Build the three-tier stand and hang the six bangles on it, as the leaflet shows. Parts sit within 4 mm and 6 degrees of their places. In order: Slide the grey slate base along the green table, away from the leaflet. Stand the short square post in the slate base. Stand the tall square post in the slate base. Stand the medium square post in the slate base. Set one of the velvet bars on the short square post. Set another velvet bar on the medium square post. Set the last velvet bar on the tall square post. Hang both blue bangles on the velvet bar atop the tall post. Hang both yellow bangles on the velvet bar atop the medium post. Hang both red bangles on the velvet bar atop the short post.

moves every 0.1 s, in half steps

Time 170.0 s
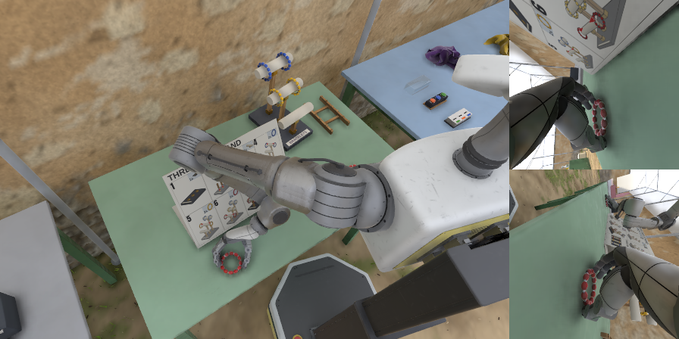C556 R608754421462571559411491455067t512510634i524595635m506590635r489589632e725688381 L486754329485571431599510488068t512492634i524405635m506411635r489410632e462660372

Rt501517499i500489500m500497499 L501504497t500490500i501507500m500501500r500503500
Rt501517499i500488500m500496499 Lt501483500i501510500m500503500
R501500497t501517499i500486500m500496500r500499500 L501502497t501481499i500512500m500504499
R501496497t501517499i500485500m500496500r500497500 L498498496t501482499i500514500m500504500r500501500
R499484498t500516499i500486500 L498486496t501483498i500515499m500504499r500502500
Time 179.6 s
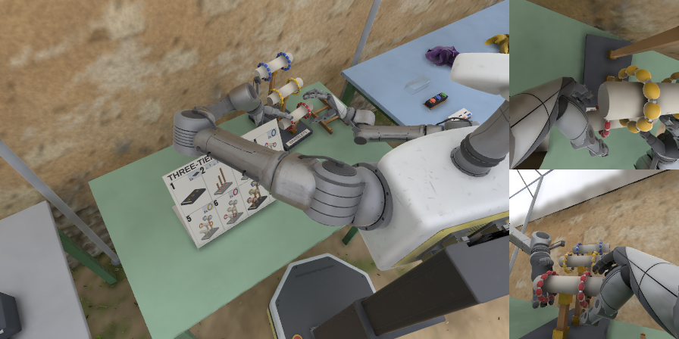C556 R561726478407537500468420551091t510498634i525604635m506605635r489605631e680694419 L532725459593536499534409475091t510503634i524396635m506395635r489395632e463650378

R538470511497502497500 L449472495
R529464524493504494500 L437468492
R514464540490508489500 L430468486
R498466552486510484500 L423470481
R483466563482512480500 L419472478
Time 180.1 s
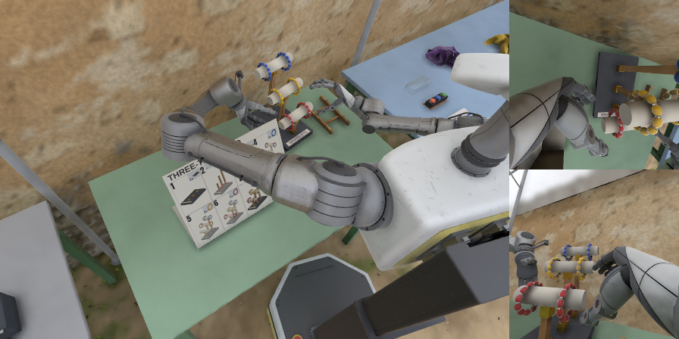C556 R567718487410544502465427558091t510498634i525604635m506605635r489605631e686689421 L514717457593536499534409475091t510503634i524396635m506395635r489395632e456646370

R477466564479512479500 L418476476
R478470557477512480500 L418476474e482482471
R479470549476510480500 L418474474
R480470542476508480500 L418472476
R481468535476506480500 L420474475
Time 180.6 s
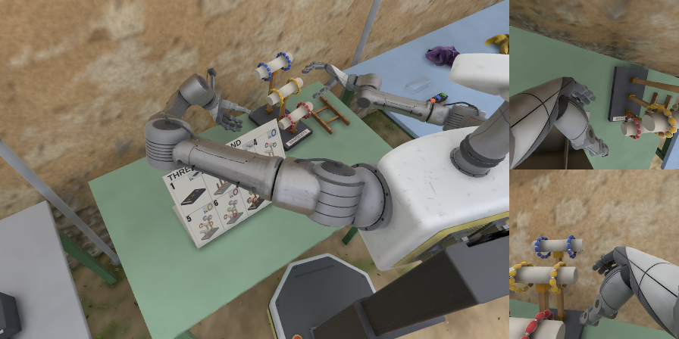C556 R561711502420560498459449576091t510498634i525604635m506605635r489605631e679685427 L492711451593536499534409475091t510503634i524396635m506395635r489395632e451641360

R481470526474504481500 L420476475
R482470519472502482500e470450540 L426478477
R484470512473500484500e471442542 L433478480
R484470503473496484500e474432543 L450482483
R485470496473494484500 L467486487
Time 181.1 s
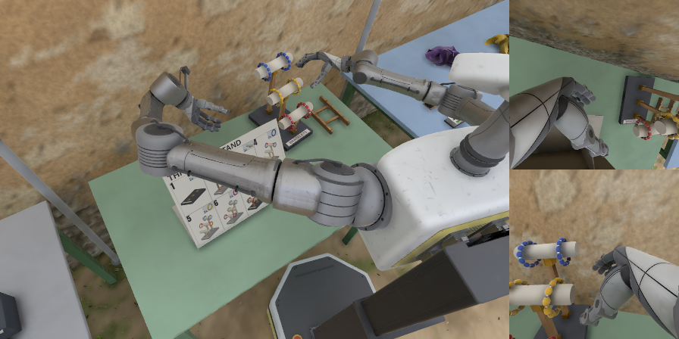C556 R556704506430569481454477585091t510498634i525604635m506605635r489605631e672672438 L472706445594535499534409475091t510503634i524396635m506395635r489395632e448639355

R486472489473492484500 L483492492
R487472482471490485500
R486476474474488486500
R484488470479488488500
R482502471484490490500
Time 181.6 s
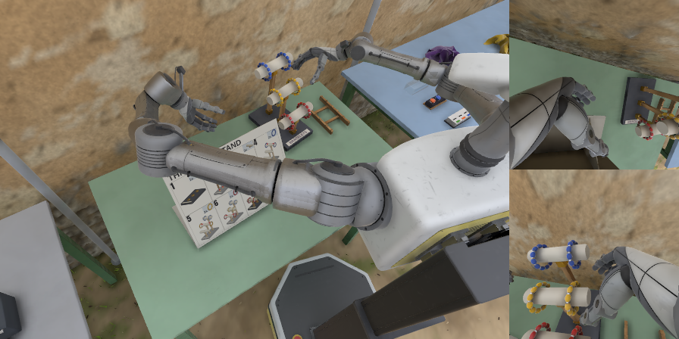C556 R552699500442570458444504583091t510498634i525604635m506605635r489605631e665659444 L470705444594535499534409475091t510503634i524396635m506395635r489395632e448639355

R484514474489494494500
R486518480495496498500
R491516486
R497508493
R500502496
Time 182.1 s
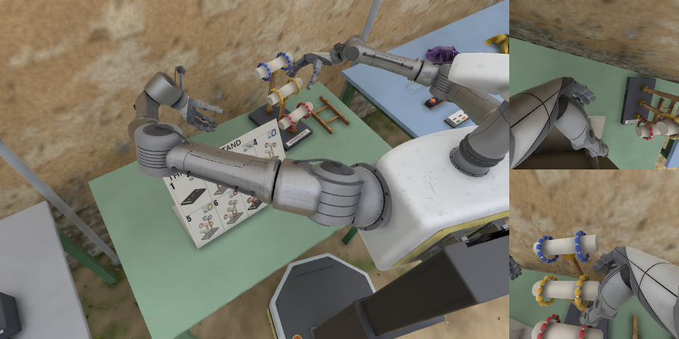C556 R548703496446569452442510581091t510498634i525604635m506605635r489605631e661660444 L470705444594535499534409475091t510503634i524396635m506395635r489395632e448638355

R503500497
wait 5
R504496498 L504496498
hold
R504498498
hold
L504498498
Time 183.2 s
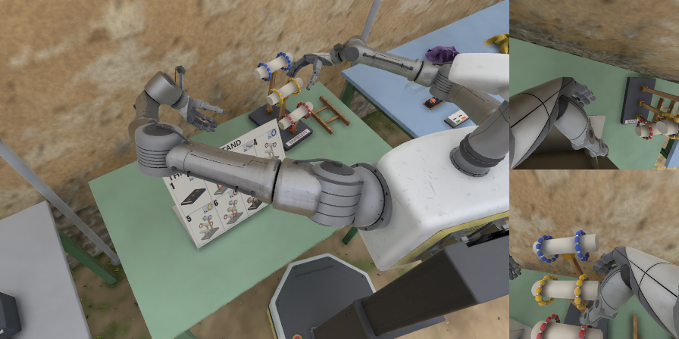C556 R548703496446569452442510581091t510498634i525604635m506605635r489605631e661661444 L470705444594535499534409475091t510503634i524396635m506395635r489395632e448638355

R502500495
R499502494
R496508491
R490512489
R490514487499500498500
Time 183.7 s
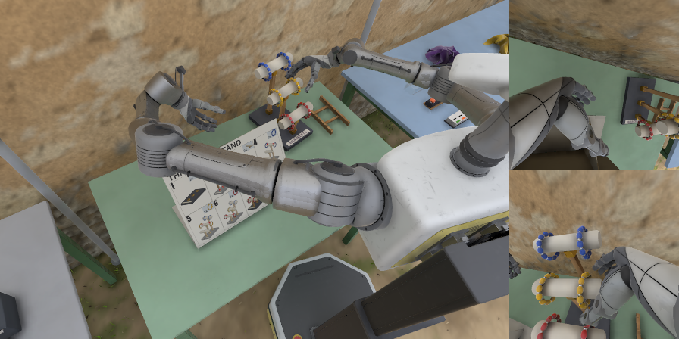C556 R546705494446569452442510581091t510498634i525604635m506605635r489605631e660662444 L470705445594535499534409475091t510503634i524396635m506395635r489395632e448638355

R490512487
R493508490
R498506492
R502502495
hold
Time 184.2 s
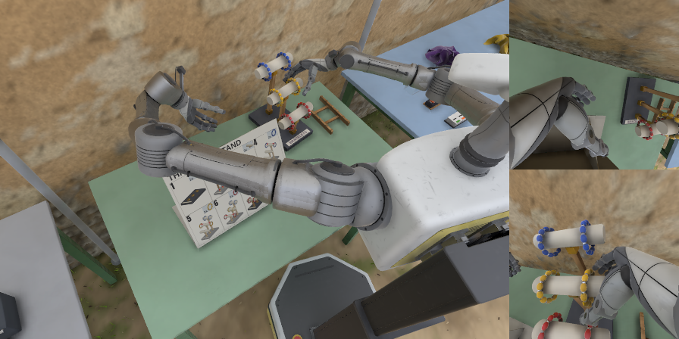C556 R545708492446569452442511581091t510498634i525604635m506605635r489605631e659663443 L470705445594535499534409475091t510503634i524396635m506395635r489395632e448638355

hold
R501498497t500503500i500496500m500496500r500496500e492496502
R500498496t501506500i500493500m500493500r500492500e491492504
Rt501509500i500490500m500490500r500489500e492498502
Rt502510500i500490500m500489500r500489500
Rt502509500i500495500m500495500r500494500
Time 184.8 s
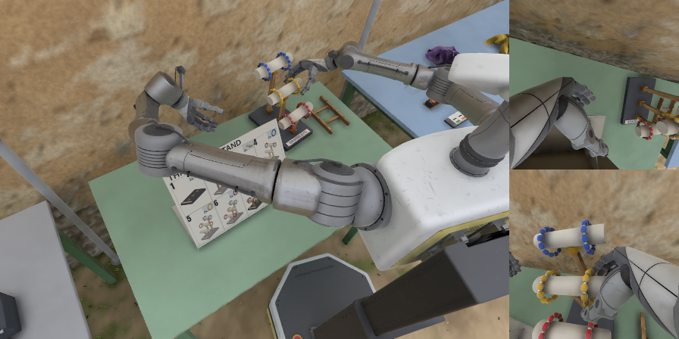C556 R544708492446569452442511581071t511507634i525594635m506594635r489594631e659662444 L470705445594535499534409475091t510503634i524396635m506395635r489395632e448639355

Rt500499500i500499500m500495500r500495500
Rt500502500i499497500m501500500r500496500
Rt500509500i499493500m500498500
Rt501518499i499490500m500497500
Rt501518499i500489500
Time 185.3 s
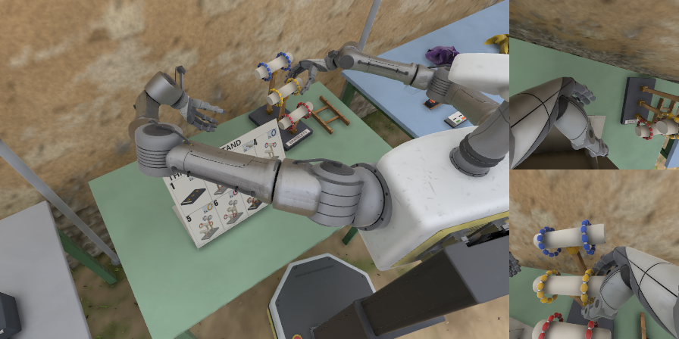C556 R544708492446569452442511581066t512509634i525594635m506590635r489588631e659662444 L470705445594535499534409475091t510503634i524396635m506395635r489395632e448638355

R503498497499500503500t501518499i499486500m500496500r500498500
Rt500517498i499484499m500496499r500497500
R504498498500500500500t500516499
Rt500516499
R506496499502500499500t500515499i499487499m500499500
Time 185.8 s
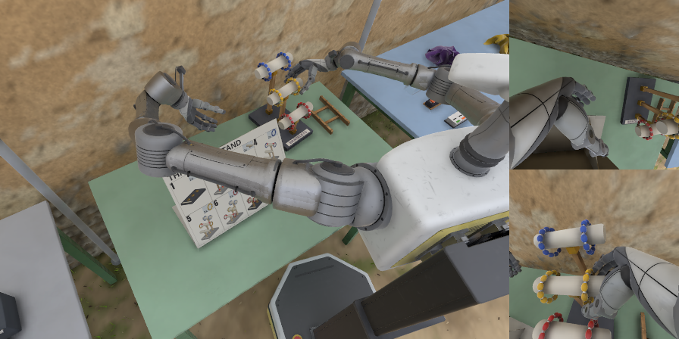C556 R544708492446569452442511581063t512510634i526594635m506586634r489585631e659663444 L470705445594535499534409475091t510503634i524396635m506395635r489395632e448638355

Rt500515499
R506498499t500514499i499488500m500500501
R505498497t500513499i498489500
Rt500512499m500501500
Rt500511500
